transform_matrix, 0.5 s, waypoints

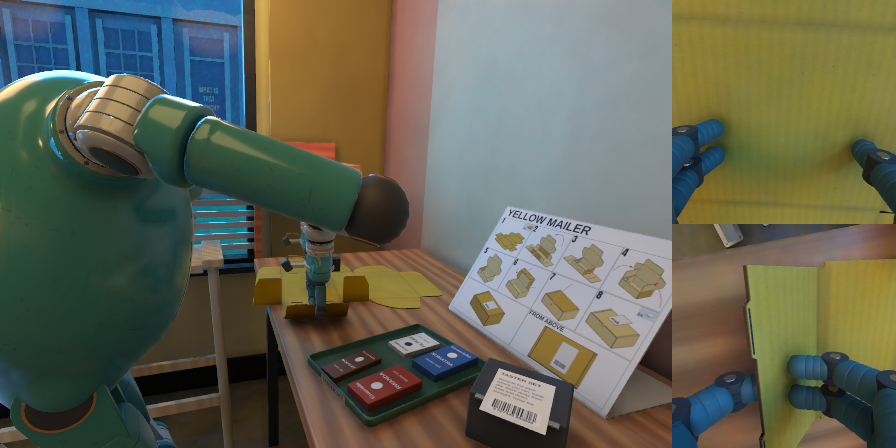R 395 -109 33, 6 11 -99, 43 89 13, 6, tips 0 -13 128, 12 10 130, -12 10 130. L 517 124 18, 1 -2 -100, 44 90 -1, 98, tips 0 61 145, 12 -54 146, -12 -54 146. Base. Camera -39 -793 401, 56 80 -20, 82 -57 3
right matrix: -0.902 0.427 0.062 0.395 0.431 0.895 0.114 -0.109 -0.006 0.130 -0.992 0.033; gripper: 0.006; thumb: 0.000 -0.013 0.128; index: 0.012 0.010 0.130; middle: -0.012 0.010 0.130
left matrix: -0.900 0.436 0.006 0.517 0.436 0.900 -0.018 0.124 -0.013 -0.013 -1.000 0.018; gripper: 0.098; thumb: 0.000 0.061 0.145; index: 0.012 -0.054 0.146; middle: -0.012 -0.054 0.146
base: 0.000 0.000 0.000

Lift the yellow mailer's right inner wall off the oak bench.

right matrix: -0.902 0.428 0.054 0.404 0.432 0.896 0.105 -0.096 -0.004 0.118 -0.993 0.053; gripper: 0.000; thumb: 0.000 0.002 0.118; index: 0.012 -0.005 0.122; middle: -0.012 -0.005 0.122
left matrix: -0.899 0.438 0.001 0.512 0.438 0.899 0.008 0.125 0.003 0.008 -1.000 0.001; gripper: 0.094; thumb: 0.000 0.055 0.145; index: 0.012 -0.056 0.147; middle: -0.012 -0.056 0.147
